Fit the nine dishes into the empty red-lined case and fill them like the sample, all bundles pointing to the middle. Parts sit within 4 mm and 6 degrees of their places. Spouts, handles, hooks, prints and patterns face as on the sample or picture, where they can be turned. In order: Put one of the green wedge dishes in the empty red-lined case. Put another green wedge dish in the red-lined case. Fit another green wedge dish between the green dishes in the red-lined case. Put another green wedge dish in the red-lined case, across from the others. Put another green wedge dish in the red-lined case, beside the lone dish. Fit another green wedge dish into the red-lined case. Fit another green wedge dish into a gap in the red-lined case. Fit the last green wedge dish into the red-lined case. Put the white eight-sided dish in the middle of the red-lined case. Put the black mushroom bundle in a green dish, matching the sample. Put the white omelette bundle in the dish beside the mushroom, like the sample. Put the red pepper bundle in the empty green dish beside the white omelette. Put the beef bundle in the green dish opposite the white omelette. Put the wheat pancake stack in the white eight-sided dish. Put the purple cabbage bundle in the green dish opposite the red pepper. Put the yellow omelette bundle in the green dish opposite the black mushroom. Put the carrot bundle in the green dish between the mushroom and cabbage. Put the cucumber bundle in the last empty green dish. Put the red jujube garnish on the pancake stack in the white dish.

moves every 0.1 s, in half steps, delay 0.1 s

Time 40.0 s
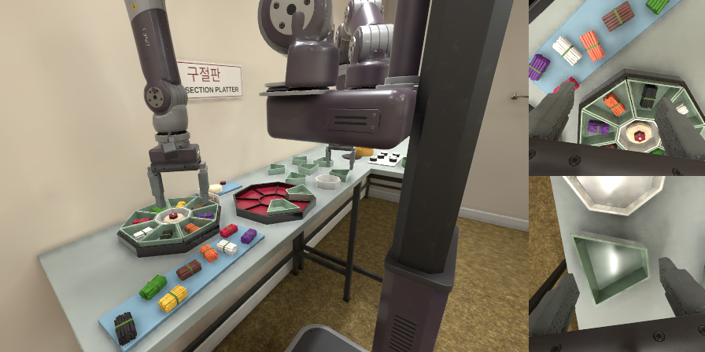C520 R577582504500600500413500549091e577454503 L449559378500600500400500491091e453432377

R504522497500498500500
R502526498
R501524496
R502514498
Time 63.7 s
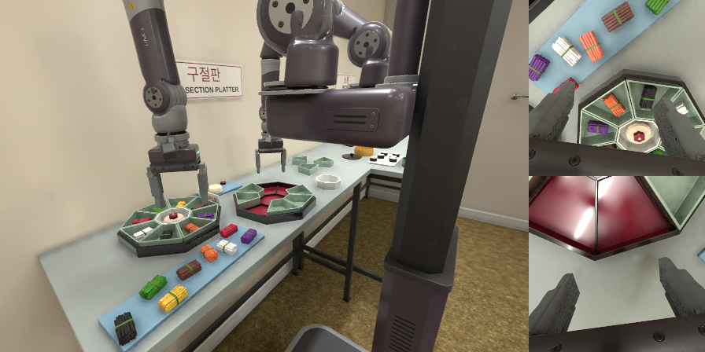C520 R505577489500600500400500493091e517451483 L449559378500600500400500491091e453432377

R557498615502510500500
R559498613502512498500
R559498613502512498500
R559500613502510500500
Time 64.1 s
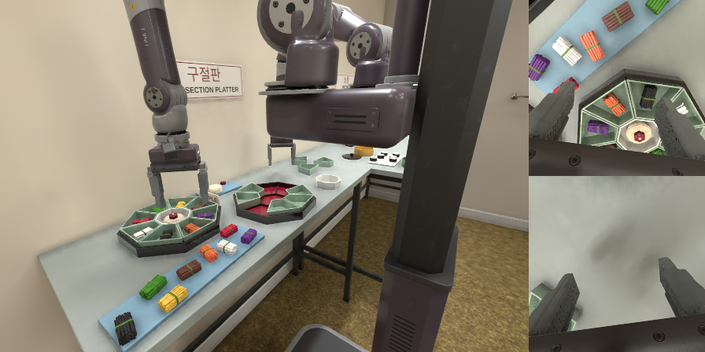C520 R517577514500600499400500502091e532454497 L449559378500600500400500491091e453432377

R559502613502510500500
R557504613502510498500
R557506613502510498500
R556510609504510499500
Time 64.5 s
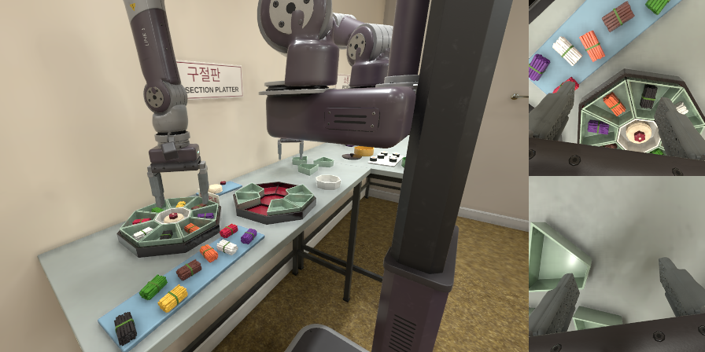C520 R529578539500600499400500509091e544463507 L449559378500600500400500491091e453432377

R555512605504510499500
R546510591502508500500
R536510572502506500500
R526508548
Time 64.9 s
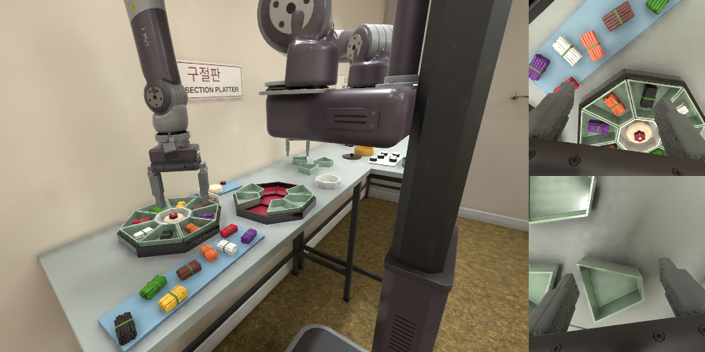C520 R539581561499600499401500516091e553478511 L450559378500600500400500491091e453432377

R516504528502504498500
R506500511
hold
R500498498
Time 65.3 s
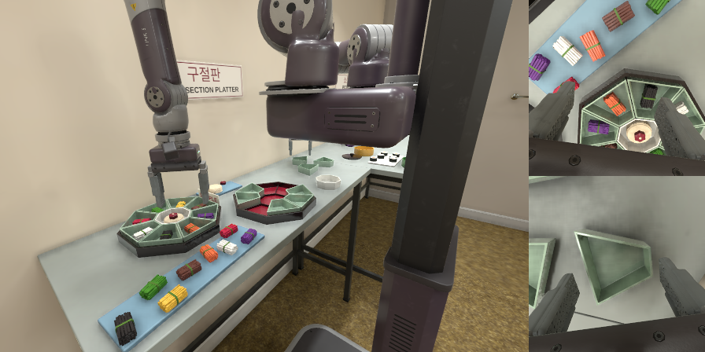C520 R542582566500600499402500518091e554484511 L450559378500600500400500491091e453432377

hold
hold
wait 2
R499496496
hold
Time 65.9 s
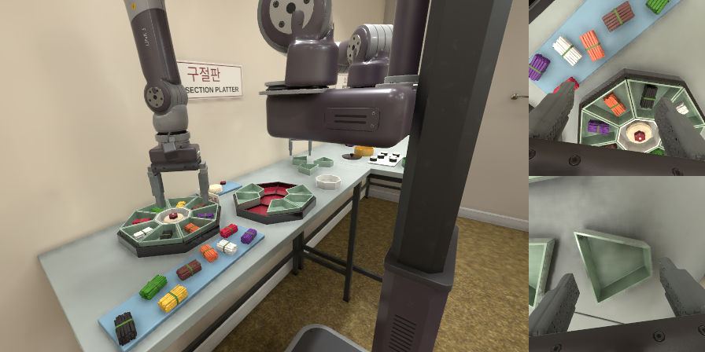C520 R542582566500600500402501518091e554484511 L450559378500600500400500491091e453432377

hold
R501498496
hold
R499506496
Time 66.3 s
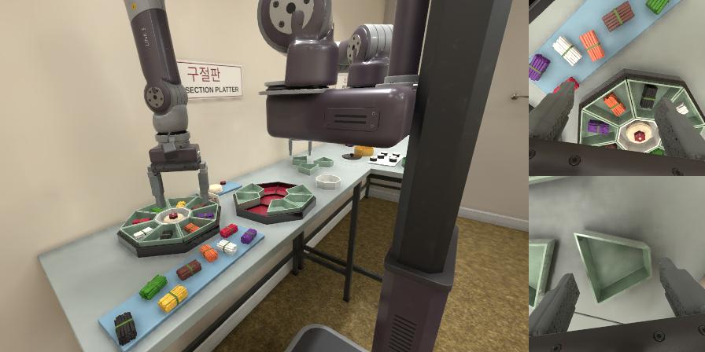C520 R542582566500600500402501518091e554483511 L450559378500600500400500491091e453432377

R497518496
R497526496
R500526498
R502518498
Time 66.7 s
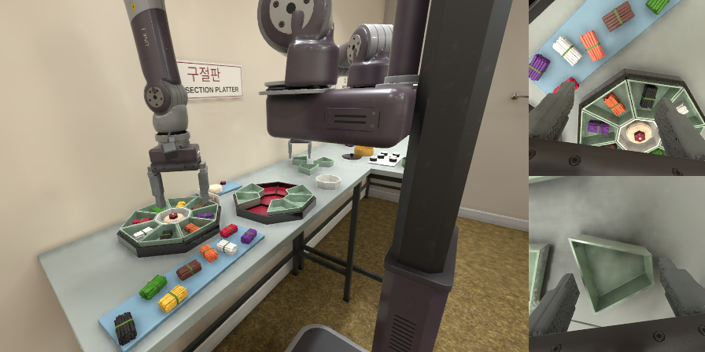C520 R542587566501600499402501518091e554490510 L449559378500600500400500491091e453432377

hold
hold
hold
R500498498502500502485
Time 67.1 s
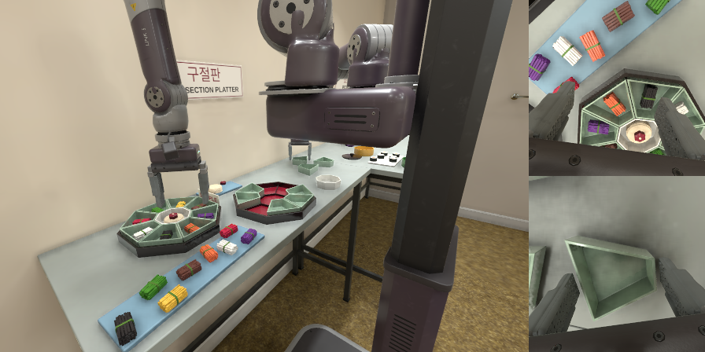C520 R542588566500600500402501518091e554491510 L450559378500600500400500491091e453432377

hold
R501498496500500500500
hold
R502490498500500500494
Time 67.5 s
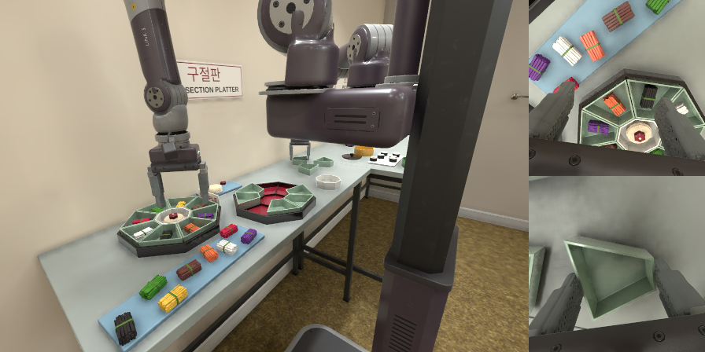C520 R542588566500600500402500518080e554491510 L450559378500600500400500491091e453432377

R502474498
R500458498
R498452490500498500500
R492452471500492500500
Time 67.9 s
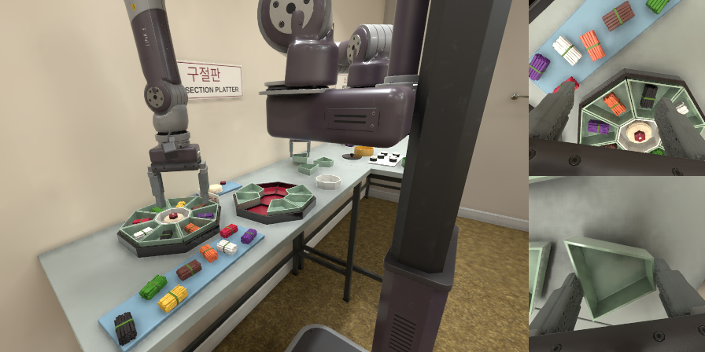C520 R542581565500600500402500517080e554481511 L450559378500600499400500491091e453432377

R485454446500482500500
R480458416498472500500
R473466391498464498500
R468478378498460498500
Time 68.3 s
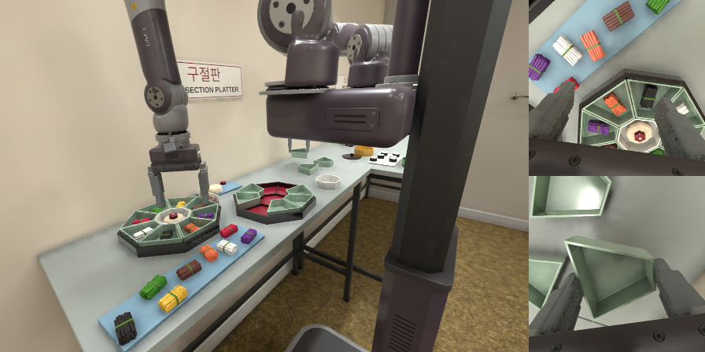C520 R537573549500600501400500498080e549460508 L450559378500600499400500491091e453432377

R467490374498460500500
R469496374498458500500
R469498374498458498500
R467500374498458500500
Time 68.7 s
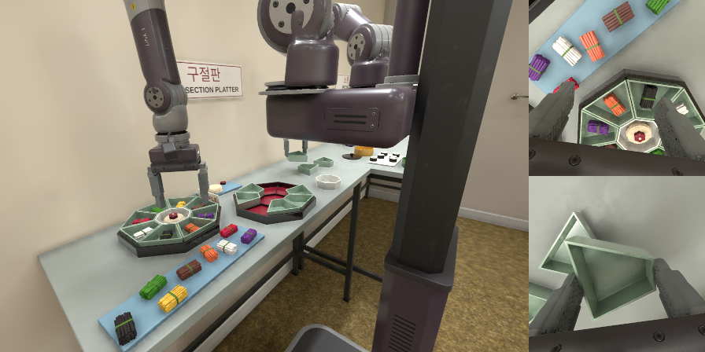C520 R530572521500600501406501467080e540449499 L449559378500600499400500491091e453432377

R467500374498458500500
R467502374498458500500
R467506374498458500500
R470508375498458500500
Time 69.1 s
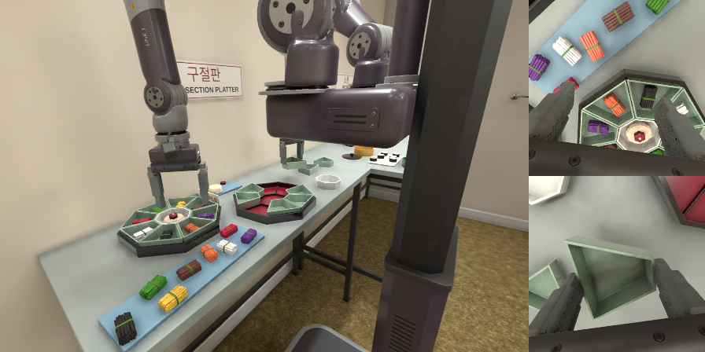C520 R523573494500600500421500439080e528446488 L449559378500600500400500491091e453432377

R470510377500460500500
R474512387500464500500
R477512405498468500500
R484508430498476500500
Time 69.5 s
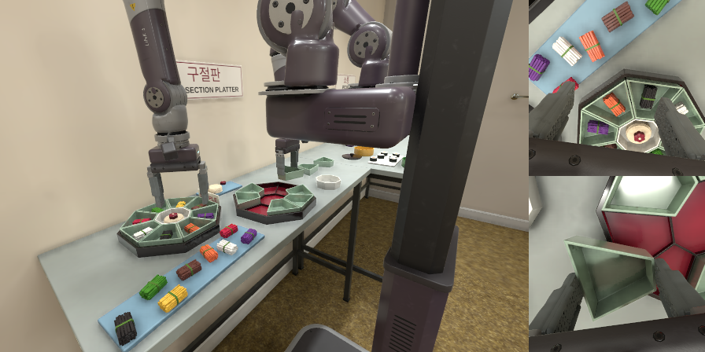C520 R517575471500600501440501420080e514448471 L449560378500600500400500491091e453432377

R492506457498486500500
R496504478498492500500
R498502492
hold
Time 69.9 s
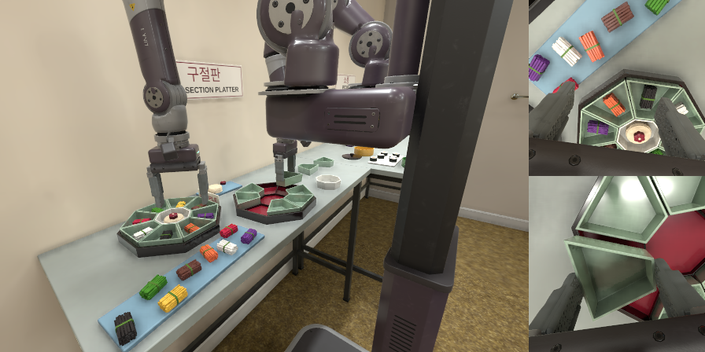C520 R515576464500600500446500416080e511449466 L449559378500600500400500491091e453432377

hold
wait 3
R502498502
hold
Re479502516
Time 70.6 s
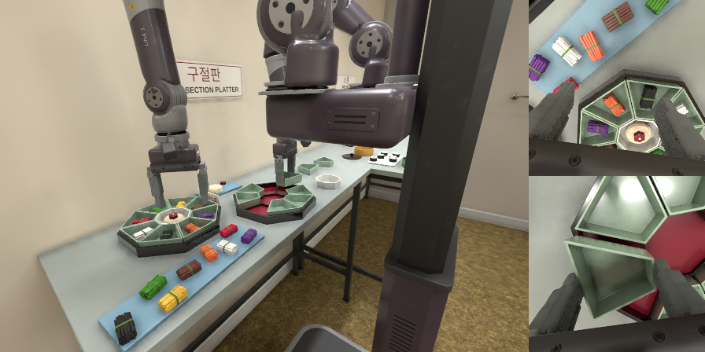C520 R515576465500600500446500416080e511449466 L449559378500600500400500491091e453432377

hold
hold
R502506500
R502516500
R502526500
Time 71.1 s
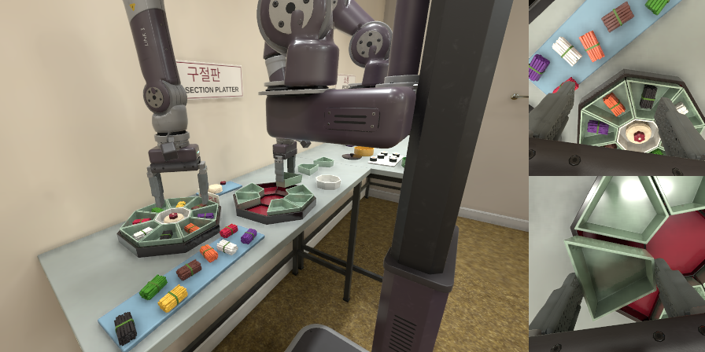C520 R515578465500600500446500416080e511451467 L449559378500600500400500491091e453432377

R502532502
R504530499
R504524499
R502514500
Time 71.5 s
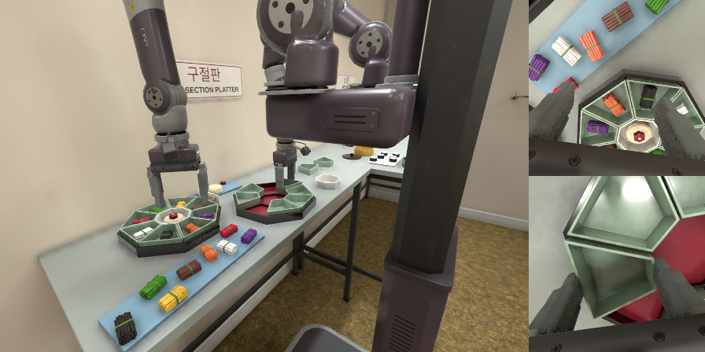C520 R515585465500600500446500416080e509458468 L449559378500600500400500491091e453432377

R502508500
hold
hold
R502500500500500500511
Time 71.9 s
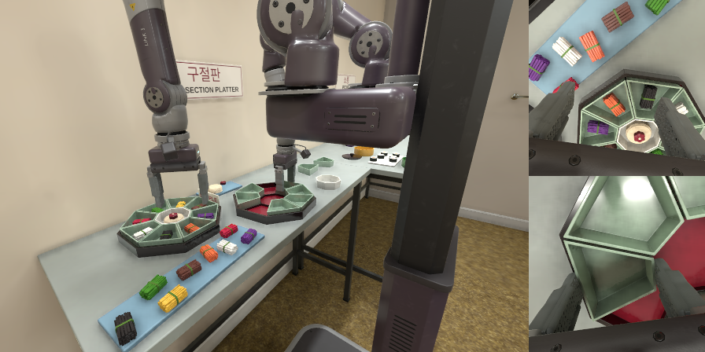C520 R515586465500600500446500416080e509459468 L449559378500600500400500491091e453432377

hold
hold
hold
R502496500
R504486499
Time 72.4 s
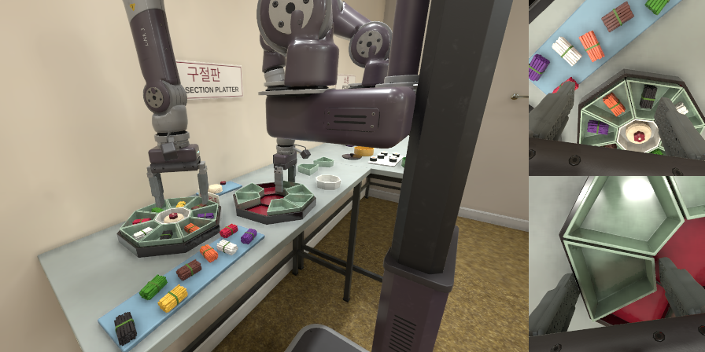C520 R515586465500600500446500416091e509459468 L449560378500600500400500491091e453432377

R507476503500498500500
R514470520500492500500
R526468540500484500500
R545472565500472500500
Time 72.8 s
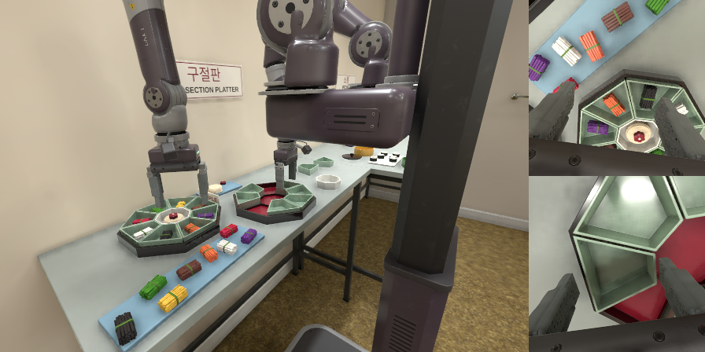C520 R517581468500600500450500413091e514453472 L449560378500600500400500491091e453432377

R557480585500462500500
R565488595502458498500
R568494601502456498500
R568498601502456500500
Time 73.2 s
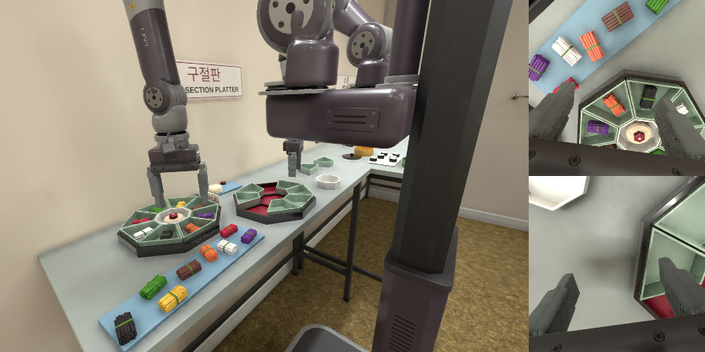C520 R529577486500600499477499403091e531450490 L449559378500600500400500491091e453432377

R566500599502456500500
R566498599504454497500
R566498599504454497500
R565498604502456498500e571512531 Le498500502
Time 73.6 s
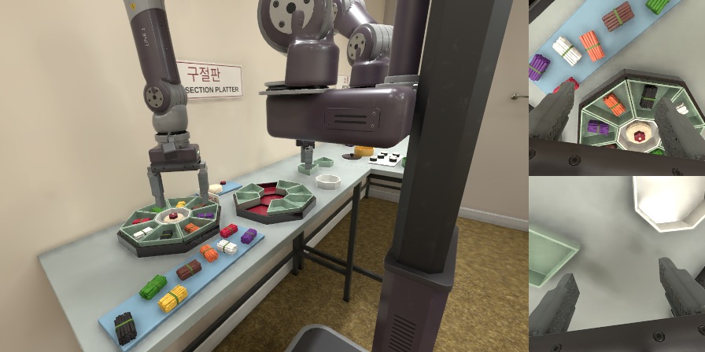C520 R544577508500600500512500401091e549451502 L449559378500600500400500491091e453432377

R566498607500456500500
R567502605502456500500
R568508601502456498500
R566510599502456498500
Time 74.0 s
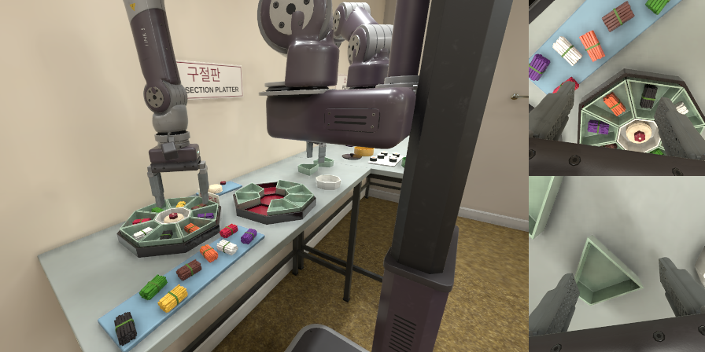C520 R558578530499600499544500410091e563456507 L450559378500600500400500491091e452432377

R563510594502458498500
R556510579502464500500
R545510565504470499500
R529508543504480499500
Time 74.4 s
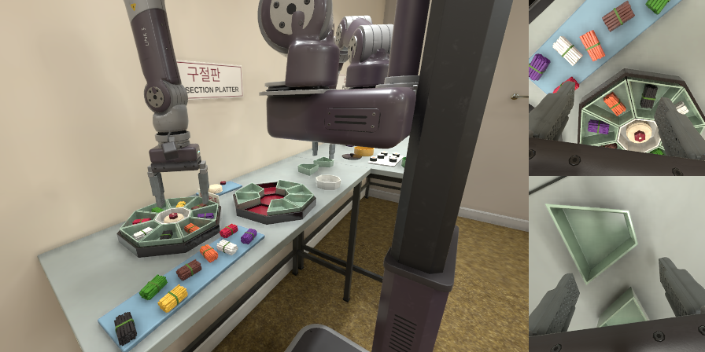C520 R571581550499600499568500427091e572467511 L450559378500600500400500491091e452432377

R517504523502488500500
R508500511
hold
hold
